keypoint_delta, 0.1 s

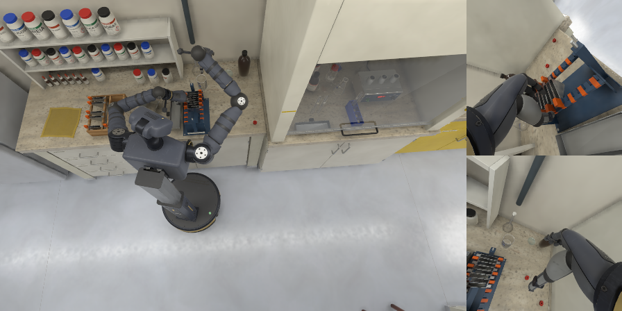R -176 1212 1029, 0 100 0, 18 0 98, 96, tips 15 -12 123, 21 106 124, 4 106 125, -13 107 122, -28 104 102. L -339 1490 938, 2 97 25, -99 4 -10, 27, tips 16 -18 125, 15 -76 126, 7 -43 70, -10 -40 61, -21 -39 55. Base. Camera 1690, -1 93 36, 100 1 0

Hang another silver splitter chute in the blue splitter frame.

R500500500 L468490518487501487493500505t500500500i500499500m500500504r500501503l500500502
